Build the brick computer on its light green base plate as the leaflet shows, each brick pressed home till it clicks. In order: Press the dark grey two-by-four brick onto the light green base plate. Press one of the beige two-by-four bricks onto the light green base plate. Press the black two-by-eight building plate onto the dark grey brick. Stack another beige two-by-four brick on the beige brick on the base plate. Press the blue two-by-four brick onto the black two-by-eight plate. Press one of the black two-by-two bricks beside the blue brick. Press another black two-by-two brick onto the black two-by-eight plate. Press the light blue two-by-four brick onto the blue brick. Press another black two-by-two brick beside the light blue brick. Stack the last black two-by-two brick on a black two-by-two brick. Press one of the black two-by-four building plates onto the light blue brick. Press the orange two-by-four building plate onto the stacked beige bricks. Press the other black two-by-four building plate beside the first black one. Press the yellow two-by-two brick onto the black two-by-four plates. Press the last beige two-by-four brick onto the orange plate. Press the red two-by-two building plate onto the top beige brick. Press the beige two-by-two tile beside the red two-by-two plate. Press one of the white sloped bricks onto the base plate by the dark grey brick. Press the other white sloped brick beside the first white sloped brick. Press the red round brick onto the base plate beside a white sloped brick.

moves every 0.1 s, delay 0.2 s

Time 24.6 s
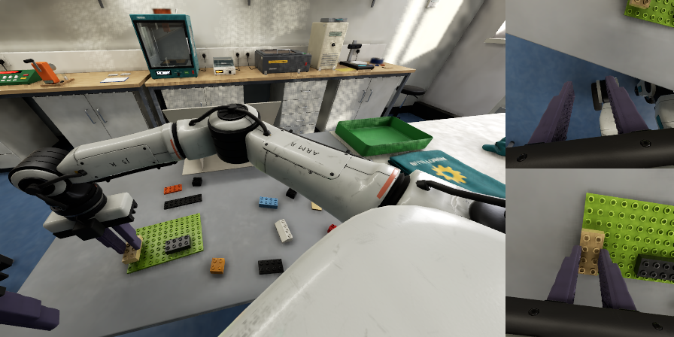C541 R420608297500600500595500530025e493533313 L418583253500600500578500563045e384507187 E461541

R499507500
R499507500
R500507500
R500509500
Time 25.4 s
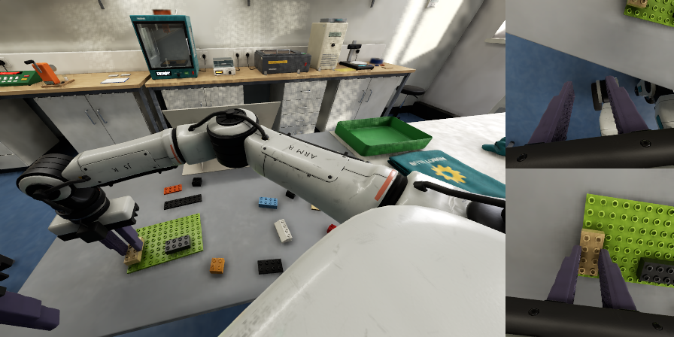C541 R419611297500600500595500530025e492535313 L418583253499600500578500563045e383507187 E461541

R501523500
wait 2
R501511500
R501500500
R501496500
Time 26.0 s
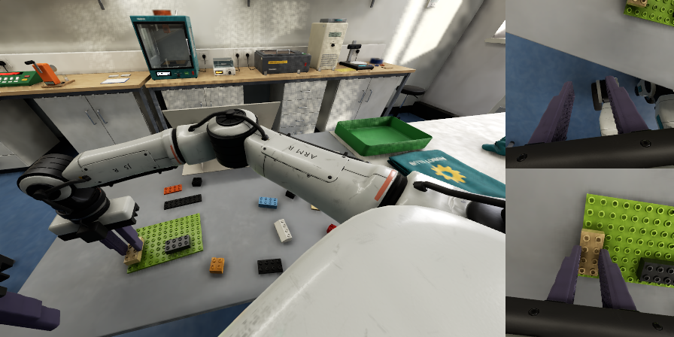C541 R420611297500600500595500530025e492535313 L418583253499600500578500563045e383507187 E461541

R500493500
hold
R500498500
hold
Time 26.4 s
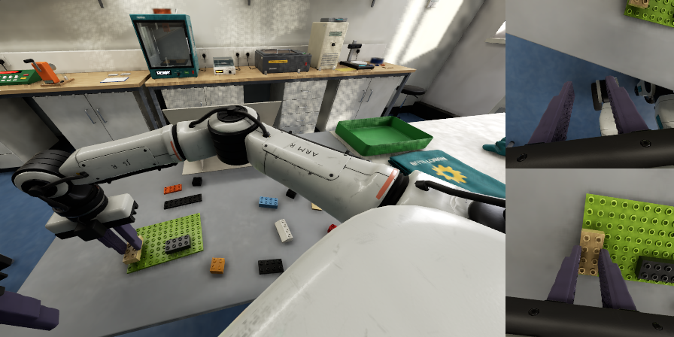C541 R420609297500600500595500530025e493534313 L418583253500600500578500563045e384507187 E461541

hold
R500502500
R500505500
R500506500
R500506500
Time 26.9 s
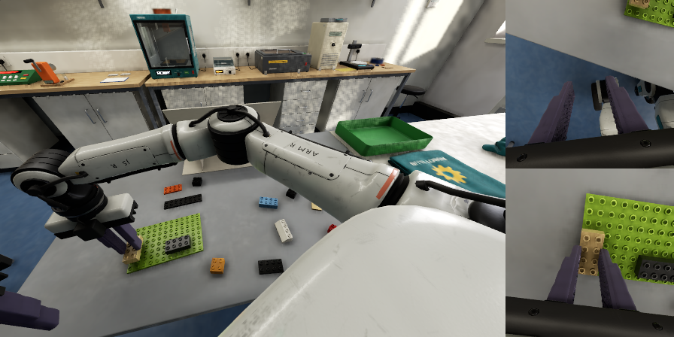C541 R420610297500600500595500530025e493534313 L418583253500600500578500563045e384507187 E461541

R500510500
R500514500
R500519500
R500523500
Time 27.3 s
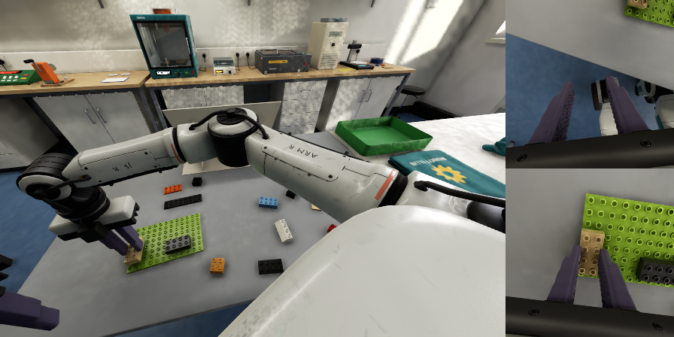C541 R420611297500600500595500530025e492535313 L418583253499600500578500563045e384507187 E461541

hold
hold
R501511500
R500501500
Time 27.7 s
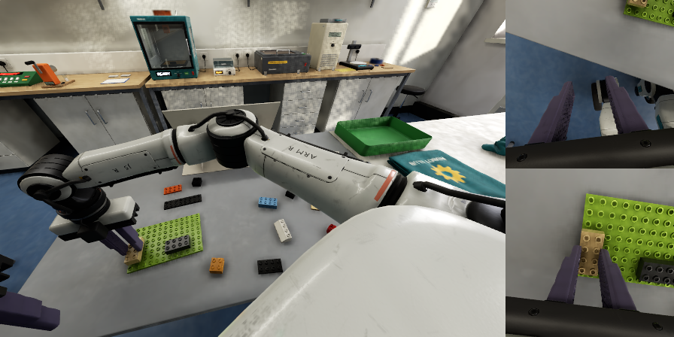C541 R419611297500600500595500530025e492535313 L418583253499600500578500563045e383508187 E461541

R500496499
R500493499
hold
hold
